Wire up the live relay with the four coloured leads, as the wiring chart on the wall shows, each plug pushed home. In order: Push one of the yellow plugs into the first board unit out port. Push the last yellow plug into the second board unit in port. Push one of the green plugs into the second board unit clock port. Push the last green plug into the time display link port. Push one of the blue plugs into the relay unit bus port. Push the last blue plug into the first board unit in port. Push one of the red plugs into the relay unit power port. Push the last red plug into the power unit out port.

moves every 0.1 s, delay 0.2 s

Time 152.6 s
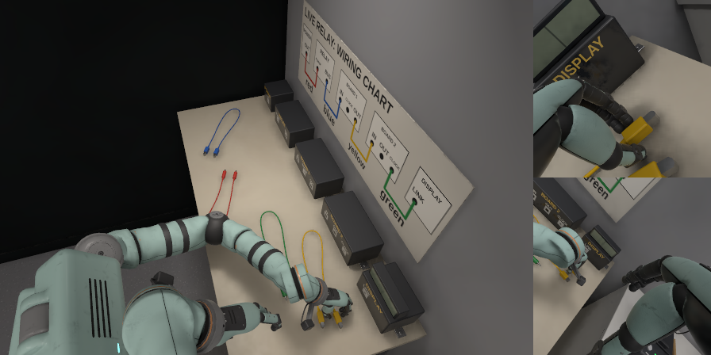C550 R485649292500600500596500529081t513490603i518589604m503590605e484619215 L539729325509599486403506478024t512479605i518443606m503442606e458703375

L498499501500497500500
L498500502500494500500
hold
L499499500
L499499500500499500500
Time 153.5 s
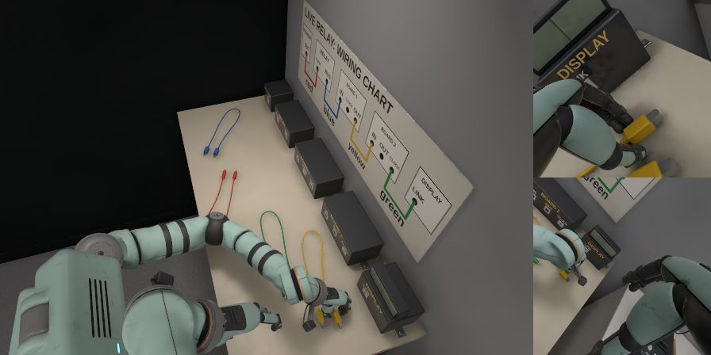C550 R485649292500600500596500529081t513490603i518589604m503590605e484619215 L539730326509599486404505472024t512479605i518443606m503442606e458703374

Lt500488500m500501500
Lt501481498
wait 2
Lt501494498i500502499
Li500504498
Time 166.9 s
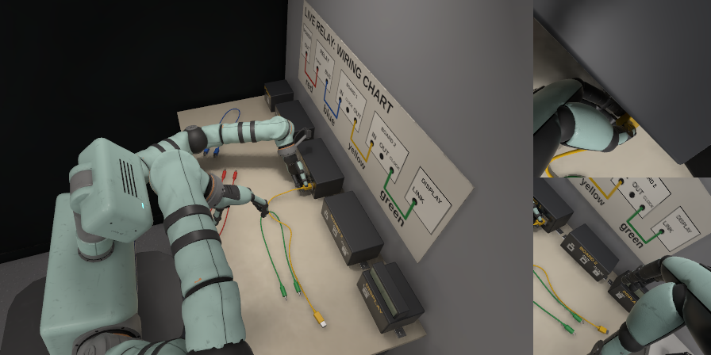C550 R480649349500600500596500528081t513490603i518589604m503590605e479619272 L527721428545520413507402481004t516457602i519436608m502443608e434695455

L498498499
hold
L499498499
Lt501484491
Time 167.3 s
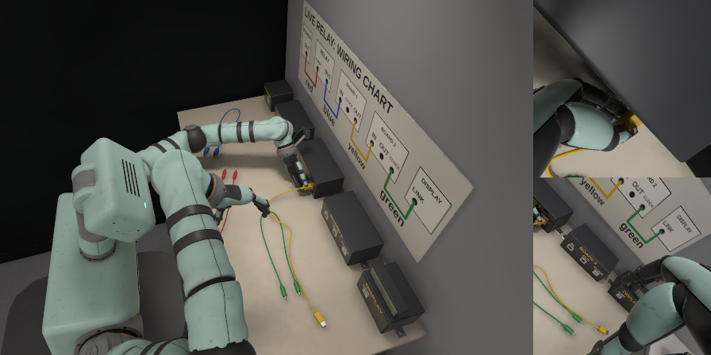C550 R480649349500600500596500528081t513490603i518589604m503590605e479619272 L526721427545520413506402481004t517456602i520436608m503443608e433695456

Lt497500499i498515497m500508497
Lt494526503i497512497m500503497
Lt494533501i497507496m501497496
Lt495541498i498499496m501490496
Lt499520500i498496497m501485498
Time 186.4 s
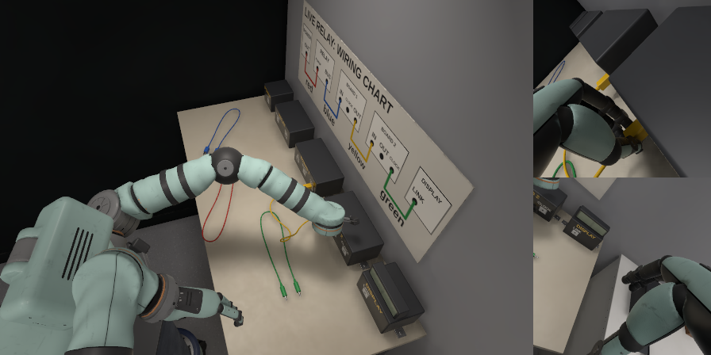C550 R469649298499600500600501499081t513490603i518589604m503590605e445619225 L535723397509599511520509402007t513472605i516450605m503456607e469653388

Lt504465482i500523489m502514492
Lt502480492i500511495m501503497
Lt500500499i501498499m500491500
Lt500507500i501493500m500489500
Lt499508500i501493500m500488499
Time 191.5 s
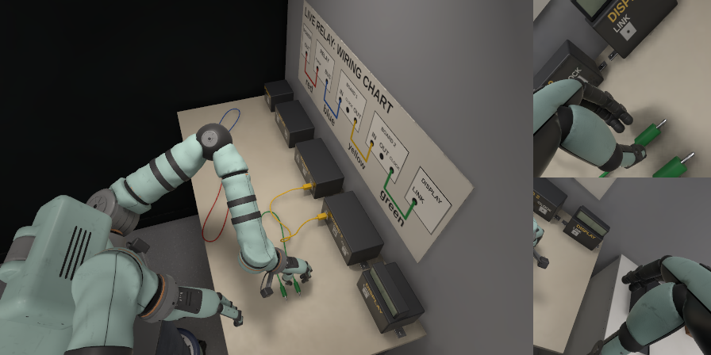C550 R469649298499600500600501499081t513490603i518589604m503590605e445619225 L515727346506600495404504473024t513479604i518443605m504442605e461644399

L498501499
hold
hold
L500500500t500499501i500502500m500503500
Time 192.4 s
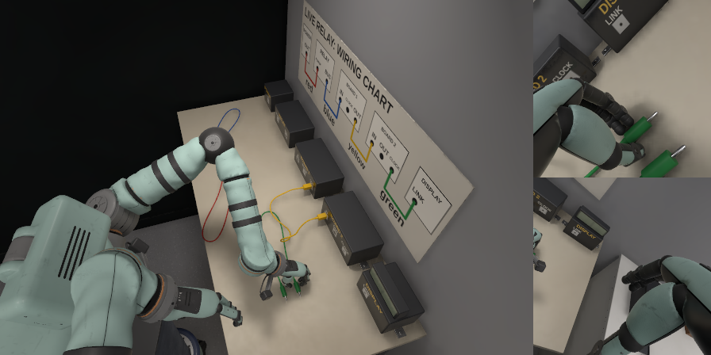C550 R469649298500600500600500499081t513490603i518589604m503590605e445619225 L514730346506600495404504473018t512477604i518446605m504446605e462647399

Lt500495500i500504500m500505500
L499498500t500495500i500505500m500505500
Lt500498500i500505500m500506500
Lt500495498i500502499m500501499
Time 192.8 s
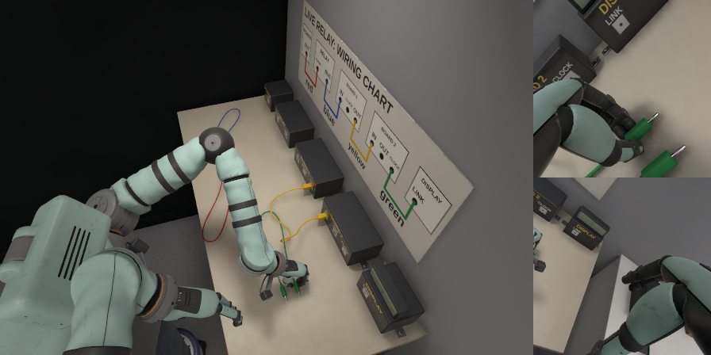C550 R469649298500600500600500499081t513490603i518589604m503590605e445619225 L514730346506600495404504473011t513474605i518450605m504452606e462647399

L499499500t501488496i499505497m500502498
L499499500t502482494i499508496m500504497
Lt502483494i499510496m500505497
Lm500506497
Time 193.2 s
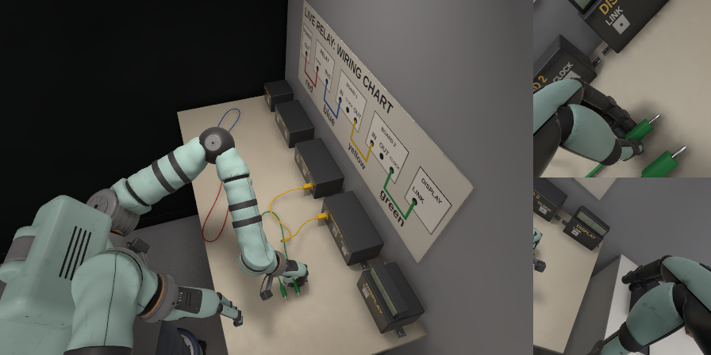C550 R469649298499600500600501499081t513490603i518589604m503590605e445619225 L514730346506600495404504473008t513473605i518451605m504453606e462646399

hold
hold
L499486500i500511496
L499472500500499500500
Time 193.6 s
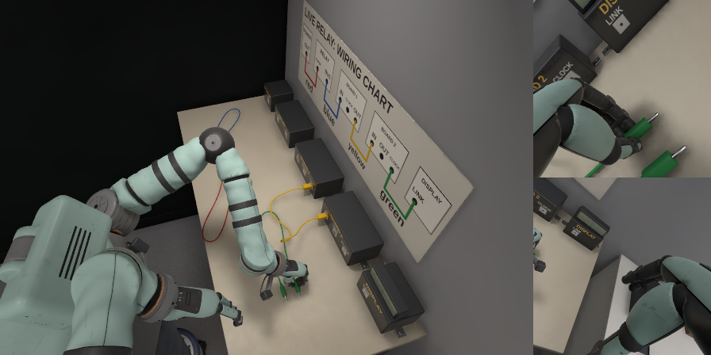C550 R469649298500600500600500499081t513490603i518589604m503590605e445619225 L514730346506600495404504473006t513471604i517451605m503453605e462646399

L499466501499497500500
L500465502497495502500
L501473503494491504500
L501483505491487505500
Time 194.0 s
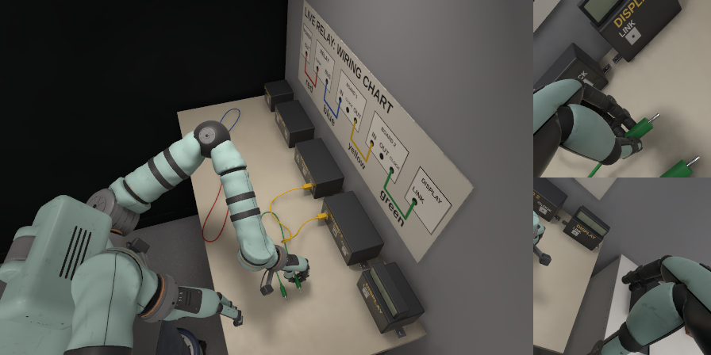C550 R469649298499600500600501499081t513490603i518589604m503590605e445619225 L515721346506600494404504471006t513471604i519451605m503453605e459641401

L502491506490486505500
L502497506491486505500
L502499506491485505500
L501499506490485506500
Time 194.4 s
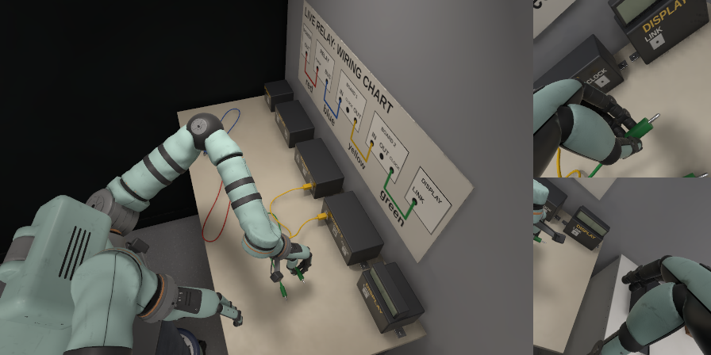C550 R469649298499600500600501499081t513490603i518589604m503590605e445619225 L515713348501598483411493455006t513471604i519451605m503453605e456639404

L501500505490486506500
L501500506491486505500
L501500506491485505500
L501500506490485505500
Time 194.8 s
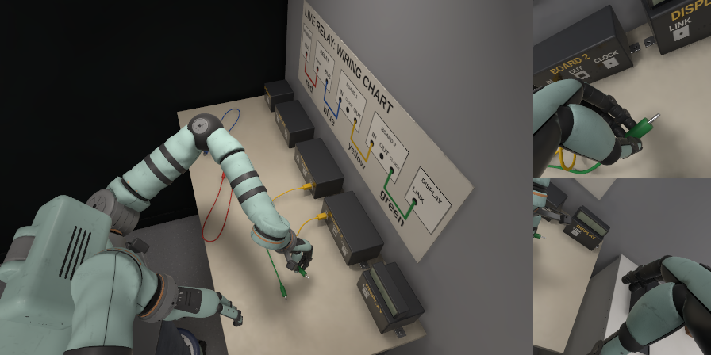C550 R469649298500600500600500499081t513490603i518589604m503590605e445619225 L516713350498595468424477439006t513471604i519451605m503453605e456642406

L501500506490486505500
L500500506490486505500
L500500505490485505500
L501500505490485506500
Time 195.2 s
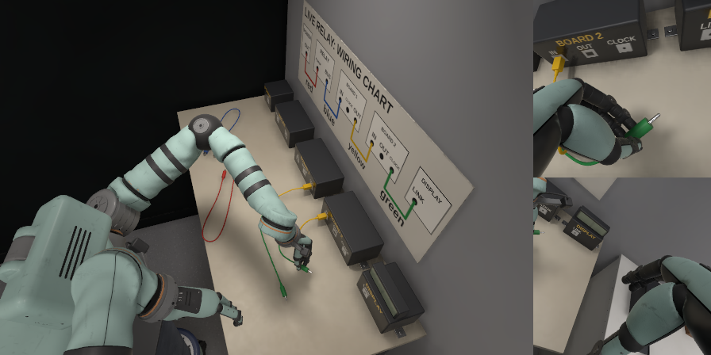C550 R469649298500600500600500499081t513490603i518589604m503590605e445619225 L517713352499589454442462428006t513471604i519451605m503453605e455645409

L501500506490486506500
L500500506491486505500
L500500505491485505500
L500500505490485505500
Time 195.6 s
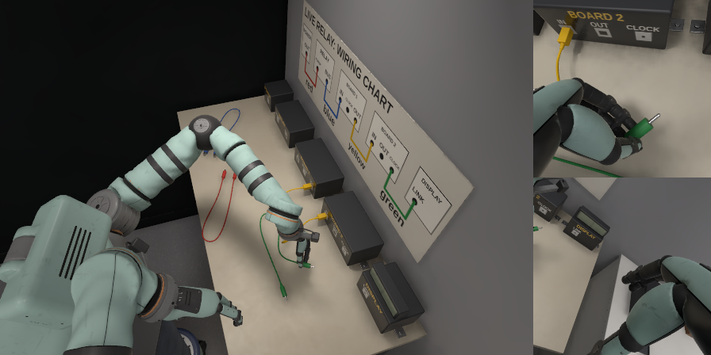C550 R469649298500600500600500499081t513490603i518589604m503590605e445619225 L518714355503580441463446424006t513471604i519451605m503453605e454648412

L500500505490486505500
L500500505490486506500
L500500505490485506500
L500501505490485505500
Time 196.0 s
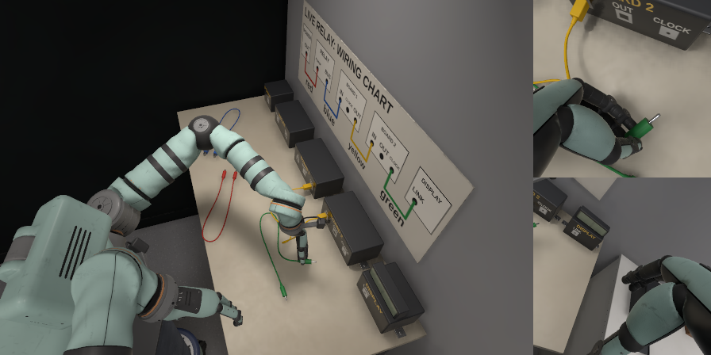C550 R469649298500600500600500499081t513490603i518589604m503590605e445619225 L519714357513570430488431428006t513471604i519451605m503453605e453652416

L501503505491486505500
L502507505491487505500
L504516504493490504500
L507523504496494502500e507512497
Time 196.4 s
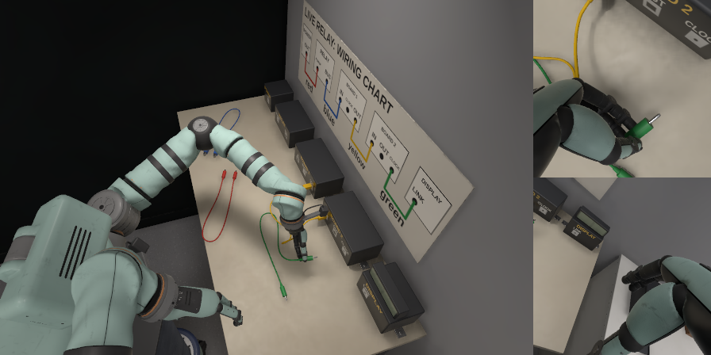C550 R469649298500600500600500499081t513490603i518589604m503590605e445619225 L520715359522562425507422437006t513471604i519451605m503453605e451654418

L511516504
L513506504500499500500
L508500502
hold
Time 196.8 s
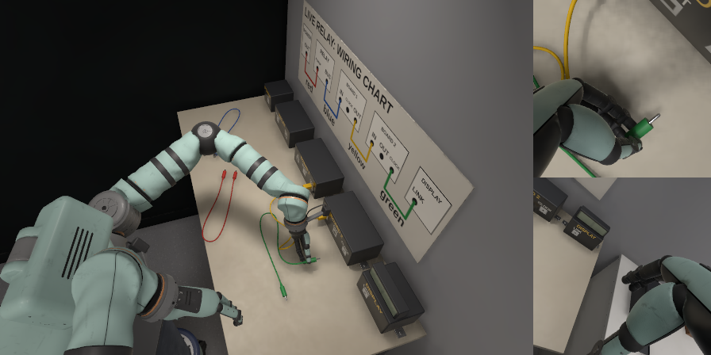C550 R469649298499600500600501499081t513490603i518589604m503590605e445619225 L524724361528558423516418445006t513471604i519451605m503453605e453659418

hold
hold
hold
hold
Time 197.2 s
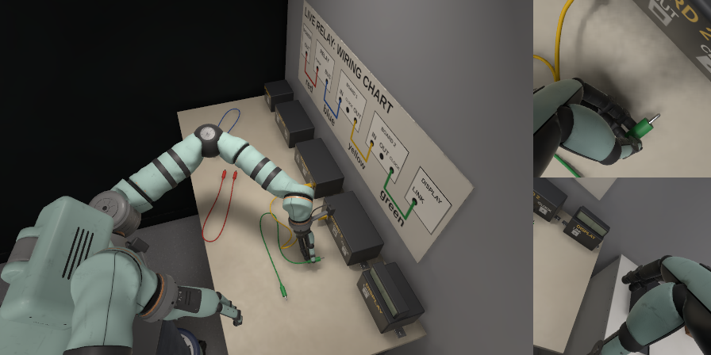C550 R469649298500600500600500499081t513490603i518589604m503590605e445619225 L526724362528558423516418445006t513471604i519451605m503453605e454659417

hold
L499498498
hold
hold
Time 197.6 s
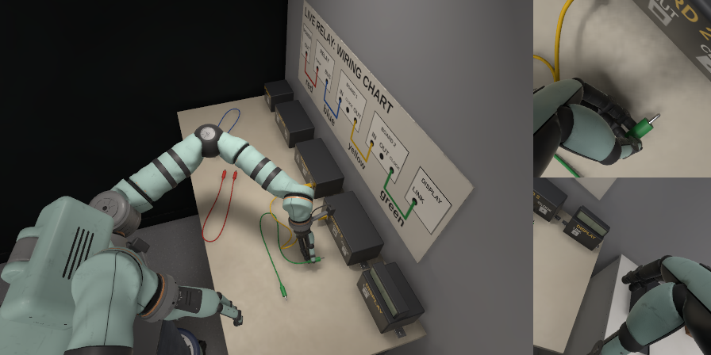C550 R469649298499600500600501499081t513490603i518589604m503590605e445619225 L526724362528558423516418445006t513471604i519451605m503453605e454659417

hold
L507498502500499500500
L515498505500498500500
L518498506500497501500
L519498506500497501500
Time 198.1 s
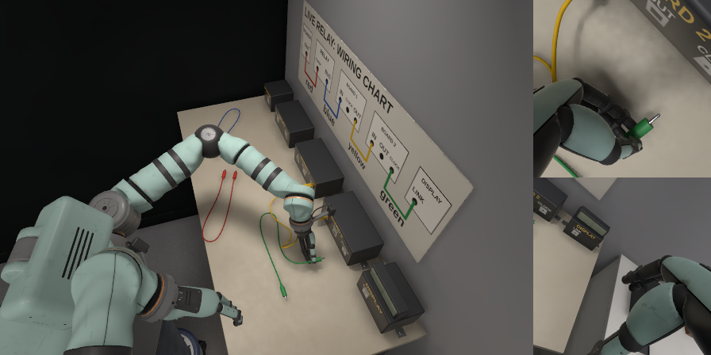C550 R469649298500600500600500499081t513490603i518589604m503590605e445619225 L528724362528558423517418445006t513471604i519451605m503453605e455660416

L518498506500498500500
L516498505500498500500
L512498504
L507498502
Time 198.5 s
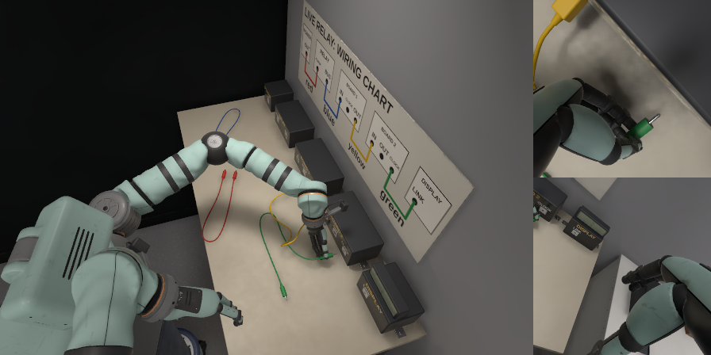C550 R469649298500600500600500499081t513490603i518589604m503590605e445619225 L537724365530558424520418446006t513471604i519451605m503453605e460662411

L505498502
L505498501
hold
hold
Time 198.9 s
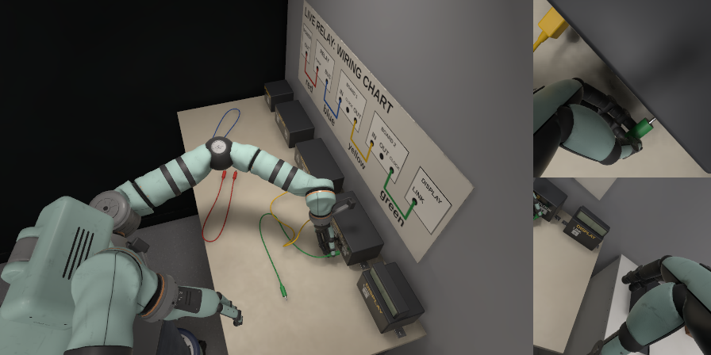C550 R469649298500600500600500499081t513490603i518589604m503590605e445619225 L541724367531558424521419446006t513471604i519451605m503453605e462663409

hold
L502498500
L504498501
L505498501
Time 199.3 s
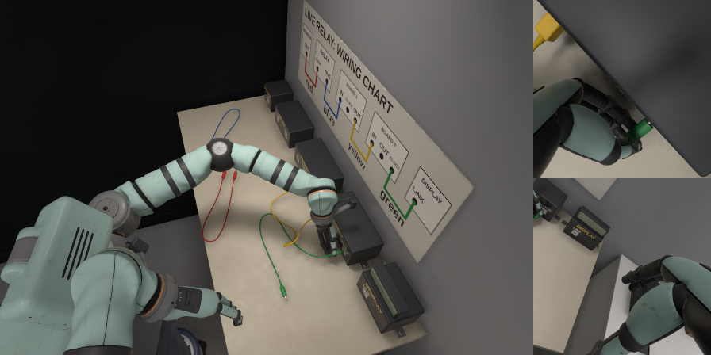C550 R469649298500600500600500499081t513490603i518589604m503590605e445619225 L542724367531558425521419446006t512471604i519452605m503453605e462664408

L505499501
L505498501
L506498502
L508499502
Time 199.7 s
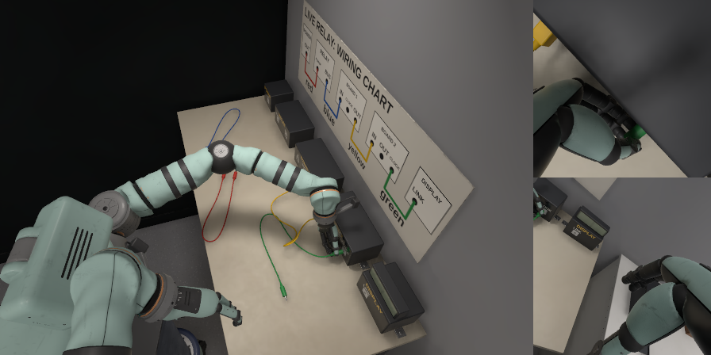C550 R469649298500600500600500499081t513490603i518589604m503590605e445619225 L544724367530558424521419446006t511471604i518452605m503453605e464665406

L507499501
L506498502
hold
L505499501
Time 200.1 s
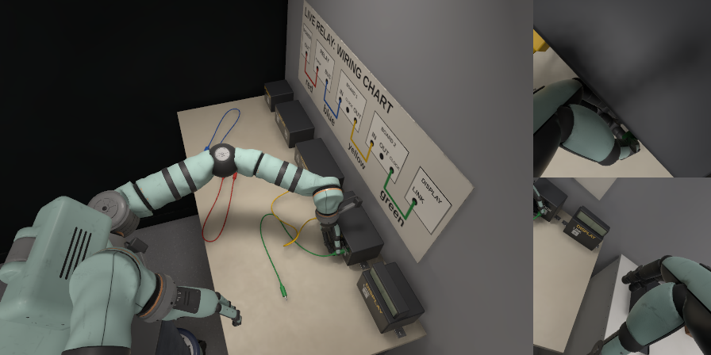C550 R468649298500600500600500499081t513490603i518589604m503590605e445619225 L545724368530558424521419446006t510471604i518451605m503452606e465665404

hold
L504499501
L502499500
L500499500
L498499499
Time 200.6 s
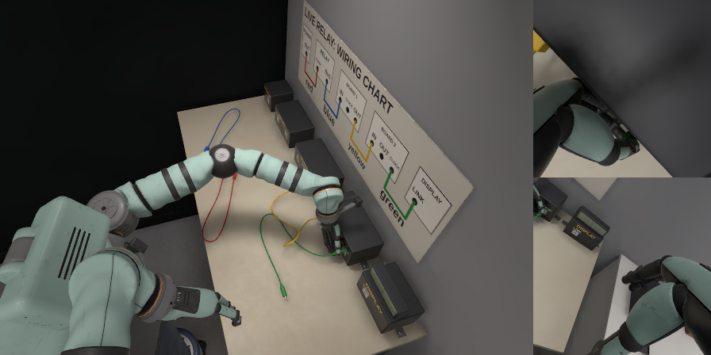C550 R468649298500600500600500499081t513490603i518589604m503590605e445619225 L545724368530558424521419446006t510471604i518451605m502452606e465666404

L497499499
L497498499500500499500
L498498499t502484494
hold
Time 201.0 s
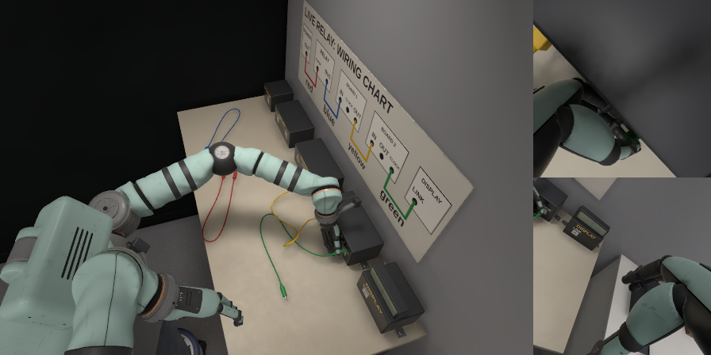C550 R469649298499600500600501499081t513490603i518589604m503590605e445619225 L545724368531558425521418446006t511471604i519452605m503453605e464665405

hold
Lt501492498i499505499m500503499
Lt501500500i500501500m500501500
Lt500501500i500499500m500499500
Lt500501500i500499500m500498500
Lt500502500i500498500m500497500
Lt500502500i500497500m500497500
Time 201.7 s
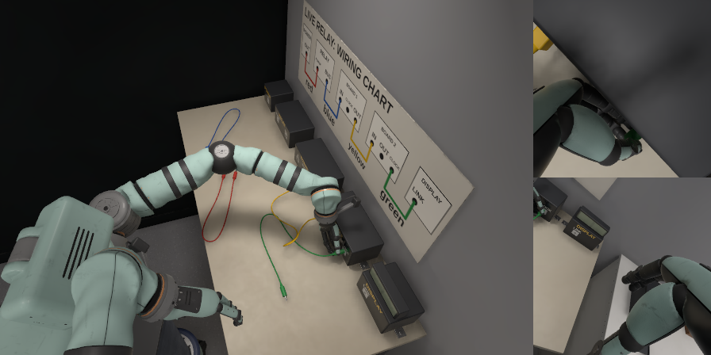C550 R469649298500600500600500499081t513490603i518589604m503590605e445619225 L545724368531558425520418446009t511473604i519450606m503452606e464665406

Lt500507500i500492500m500491500
Lt501505500i499494500
hold
Lm501498500
hold
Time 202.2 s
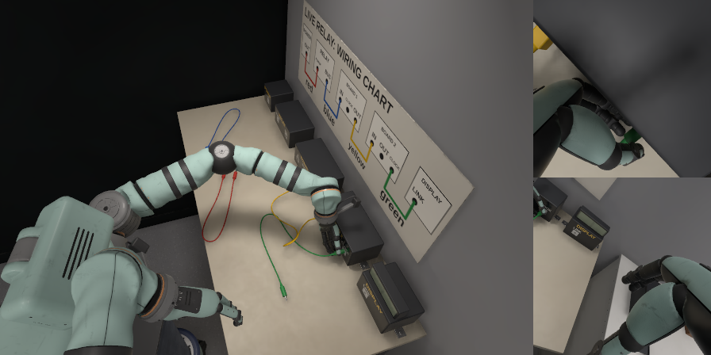C550 R469649298500600500600500499081t513490603i518589604m503590605e445619225 L545724368531558424520418446021t511478604i519444606m503444606e464665406

hold
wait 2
L495495503
L490488509
L483478509
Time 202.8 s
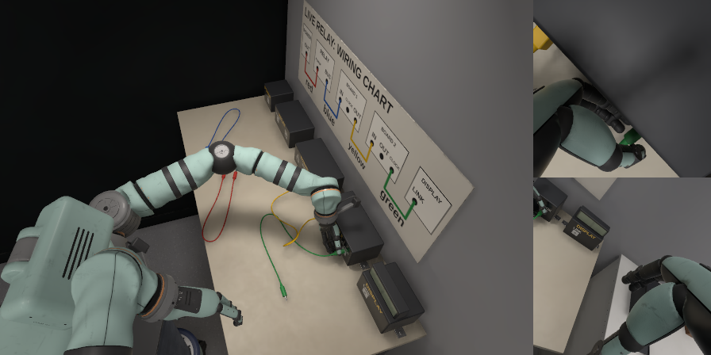C550 R469649298499600500600501499081t513490603i518589604m503590605e445619225 L544724368531558424520418446024t512479604i518443606m504442606e464665406

L476468503501501500500
L474467496503505499500
L477474490506510497500
L482483488508513496500
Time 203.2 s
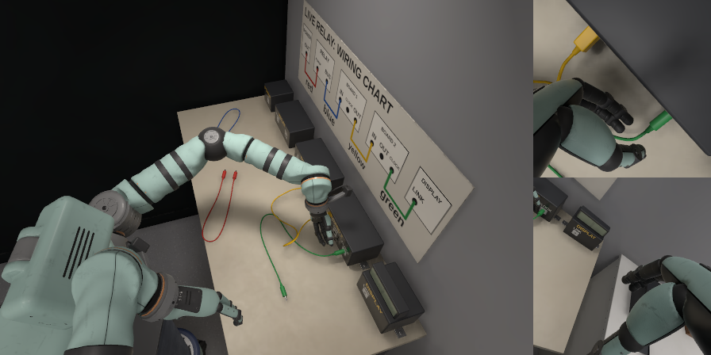C550 R469649298499600500600501499081t513490603i518589604m503590605e445619225 L537714371531558425519419445024t512479604i518443606m504442606e458659413

L486490488509514496500
L488495489510515495500
L490497489510516495500
L490497489510515495500
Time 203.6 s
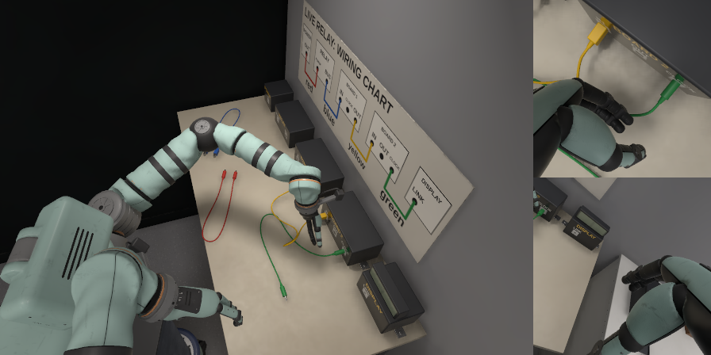C550 R469649298499600500600501499081t513490603i518589604m503590605e445619225 L529708366521566428502426433024t512479604i518443606m504442606e454652415

L490498489510515495500e502491493
L490498489510515495500
L489498490509515495500
L489499490509515495500
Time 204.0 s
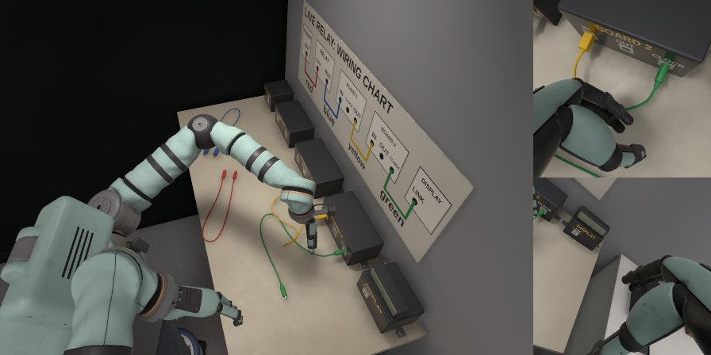C550 R469649298500600500600500499081t513490603i518589604m503590605e445619225 L525708362510575435479438424024t512479604i518443606m504442606e453648414

L490498490510515495500
L490498489510514495500
L490498489510514495500
L490498489510515495500
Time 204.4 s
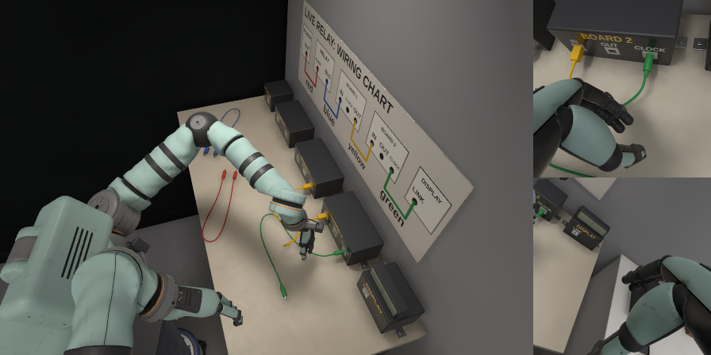C550 R469649298499600500600501499081t513490603i518589604m503590605e445619225 L520708358503584446457452424024t512479604i518443606m504442606e453645412

L489498489509515495500
L489498490509515495500
L490498490510515495500
L489498489510515495500
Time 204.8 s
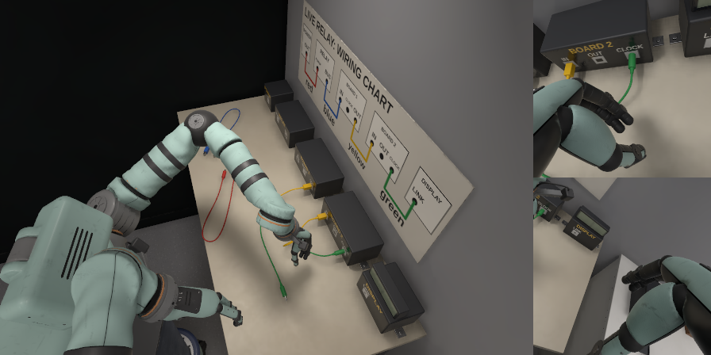C550 R469649298499600500600501499081t513490603i518589604m503590605e445619225 L516708354499591458437467430024t512479604i518443606m504442606e453642410

L489499489510515495500
L489499489509514495500
L489498489509515495500
L489499490510515494500
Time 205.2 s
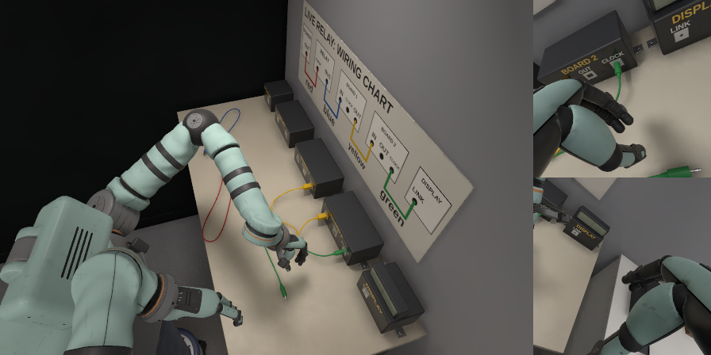C550 R469649298499600500600501499081t513490603i518589604m503590605e445619225 L511708349499596473420483443024t512479604i518443606m504442606e453639408

L489500490510515494500
L489503489509514495500
L489509490509513496500
L491513492507511497500
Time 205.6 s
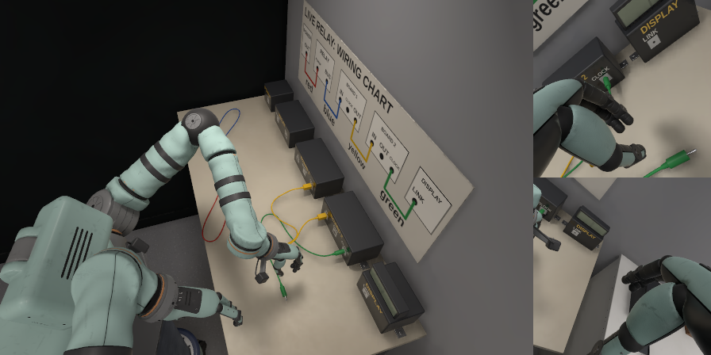C550 R469649298499600500600501499081t513490603i518589604m503590605e445619225 L507709345503599488408498461024t512479604i518443606m504442606e454637405

L496517497
L498515499e507506494
L499506500
hold
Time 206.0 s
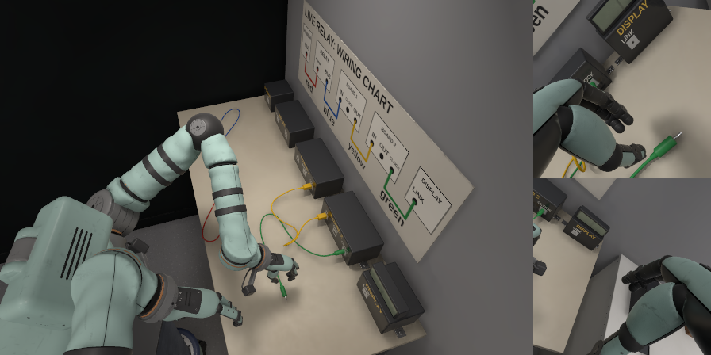C550 R469649298500600500600500499081t513490603i518589604m503590605e445619225 L505716343505600495404504473024t512479604i518443606m504442606e457638401

hold
hold
L499510500
L500521500
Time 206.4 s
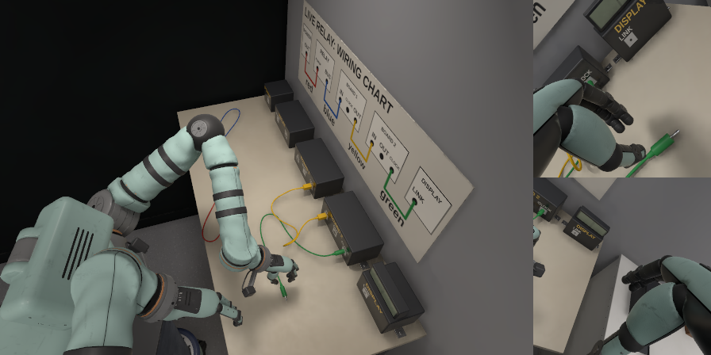C550 R469649298500600500600500499081t513490603i518589604m503590605e445619225 L505717343506600495404504473024t512479604i518443606m504442606e457638401

L500523500
L500520500500501499500
L499516500
L498512500
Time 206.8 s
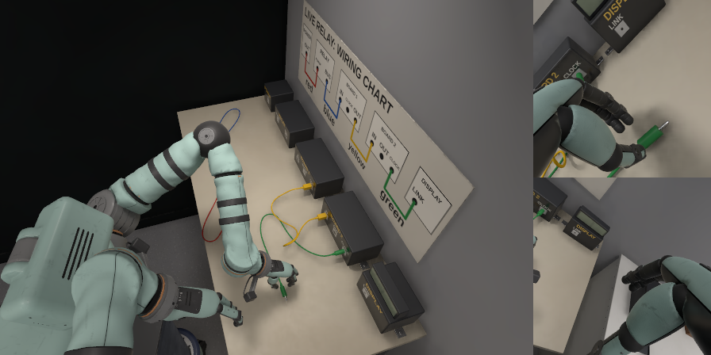C550 R469649298499600500600501499081t513490603i518589604m503590605e445619225 L505726343505600495404504473024t512479604i518443606m504442606e460642399

L498506500
hold
hold
hold
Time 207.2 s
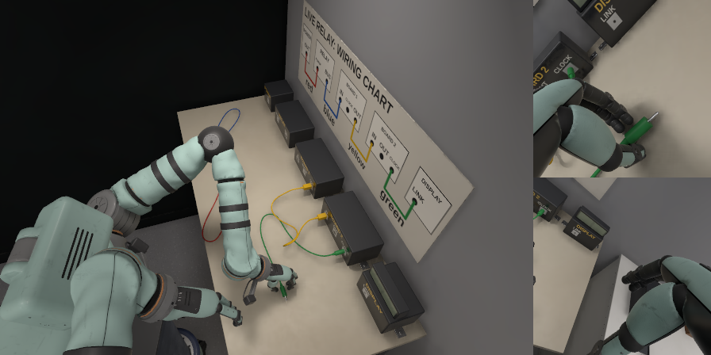C550 R469649298500600500600500499081t513490603i518589604m503590605e445619225 L505730343506600495404505473023t512478604i518443606m504442606e462645399

Lt500496500i500506499m500506499
L500499500
Li500506500m500506500
Lt500496500i500504500m500505500
Lt500496500i500504500m500505500
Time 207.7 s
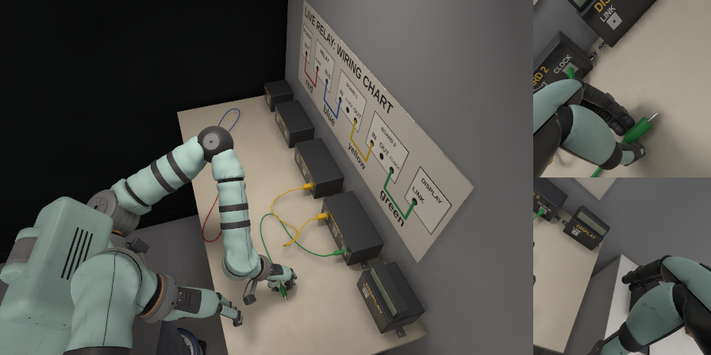C550 R469649298500600500600500499081t513490603i518589604m503590605e445619225 L505730343506600495404504473016t512476604i518448605m504447605e462645399

Lt500496500i500505500m500505500
Lt500495500i500505500m500505500
Lt500500499i500499500m500505500
Lt500498499i500501499
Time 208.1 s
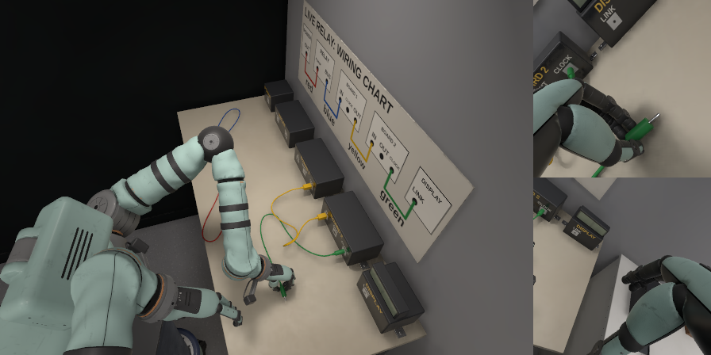C550 R469649298500600500600500499081t513490603i518589604m503590605e445619225 L505730343506600495404504474009t513474605i518451606m504453605e462645399

Lt501492498i499506498m500501499
Lt501484496i499510497m500502498
Lt502481494i499512496m500504497
hold
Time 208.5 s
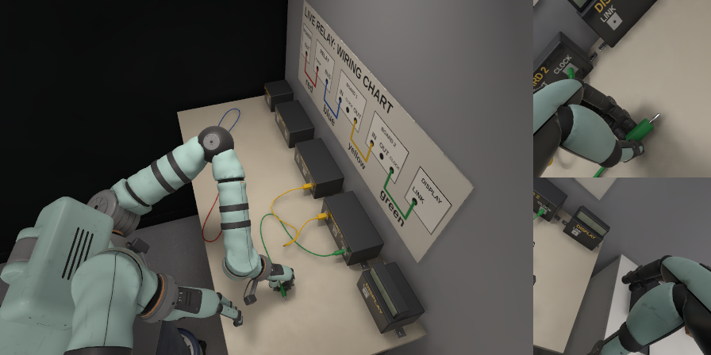C550 R469649298499600500600501499081t513490603i518589604m503590605e445619225 L505730343506600495404505474008t513474605i518452605m504455605e462645399

Li499513495m500505497
hold
Lm500505498
hold
L499492500
L499479500
L499467499500499500500
